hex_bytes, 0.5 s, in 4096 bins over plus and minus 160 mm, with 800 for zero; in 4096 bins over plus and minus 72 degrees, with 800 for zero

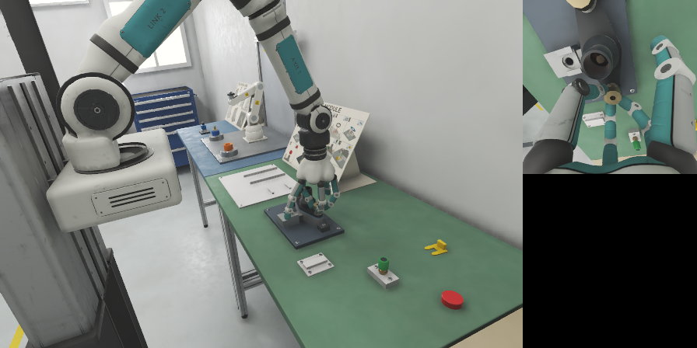R 109 441 753, -1 100 0, 67 0 -74, 19, tips 0 -17 146, 89 -29 145, 13 16 144, -7 12 145, -89 -29 145. Base. Camera 515, -4 40 92, 99 11 0

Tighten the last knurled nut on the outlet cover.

7FD7FC8057FD8018AAFB880D8067FC8008008008008008007EE7F67F6800800800800800800
